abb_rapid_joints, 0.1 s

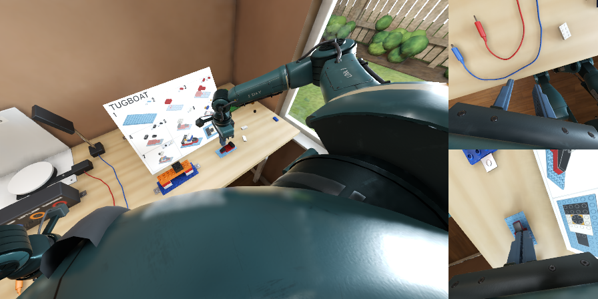R joints 85 57 -113 103 -99 64 -31, 424 -293 839, -1 0 -100, 98 -20 -1, 2. L joints 94 58 -125 133 70 -66 -133, 298 218 870, -1 -1 -100, -52 -85 1, 38. Torso joints 429. Base. Head -37 54. Camera 88 -45 1348, 47 -36 -80, -61 -79 0
T_ROB_R: MoveAbsJ [85.1,57.2,-113.2,102.8,-99.1,64.5,-30.5], vmax, fine, tool0;
T_ROB_R: g_MoveTo 2.0;
T_ROB_L: MoveAbsJ [94.1,57.9,-124.7,132.9,69.9,-65.6,-132.9], vmax, fine, tool0;
T_ROB_L: g_MoveTo 37.7;
Set_torso [429.3];
Set_base [0.0,0.0,0.0];
Set_head [-37.4,53.5];

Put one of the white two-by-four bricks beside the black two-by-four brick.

T_ROB_R: MoveAbsJ [85.0,60.2,-111.7,99.8,-97.1,65.3,-22.0], vmax, fine, tool0;
T_ROB_R: g_MoveTo 42.0;
T_ROB_L: MoveAbsJ [94.0,57.9,-124.7,132.8,69.8,-65.5,-132.9], vmax, fine, tool0;
Set_base [0.1,0.0,0.0];
